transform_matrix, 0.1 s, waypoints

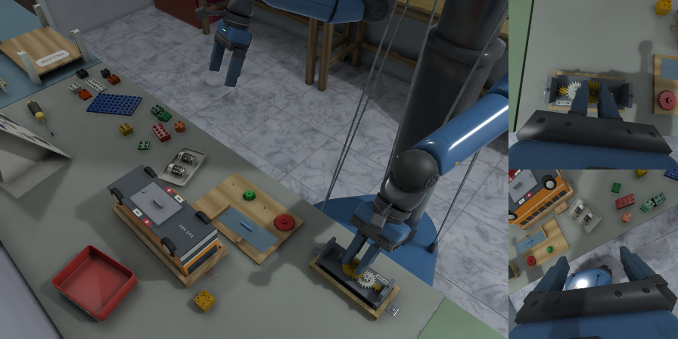R 385 -332 1020, 43 4 -90, -15 -98 -12, 94. L 431 208 867, 54 4 -84, 8 -100 0, 21. Base. Camera 803 420 1568, -38 -57 -73, -81 59 -4
right matrix: 0.891 -0.149 0.429 0.385 -0.184 -0.982 0.041 -0.332 0.415 -0.115 -0.902 1.020; gripper: 0.094
left matrix: 0.837 0.079 0.541 0.431 0.065 -0.997 0.044 0.208 0.543 -0.001 -0.840 0.867; gripper: 0.021
base: 0.000 0.000 0.000

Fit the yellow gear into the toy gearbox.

right matrix: 0.891 -0.149 0.429 0.386 -0.184 -0.982 0.041 -0.333 0.416 -0.115 -0.902 1.019
left matrix: 0.838 0.077 0.541 0.431 0.064 -0.997 0.042 0.208 0.542 -0.001 -0.840 0.867; gripper: 0.030
base: 0.000 0.000 -0.001
